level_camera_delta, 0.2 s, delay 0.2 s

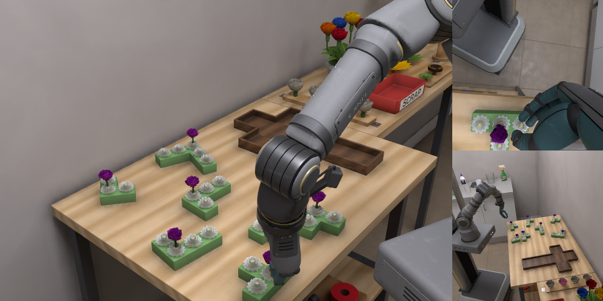R 74 533 618, -10 64 76, 9 77 -64, 15, tips 13 28 102, 17 54 104, 4 57 104. Base. Camera 647, -1 49 87, 100 1 0

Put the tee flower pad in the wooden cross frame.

R499515509500500500514t500491501i500506501m500503501
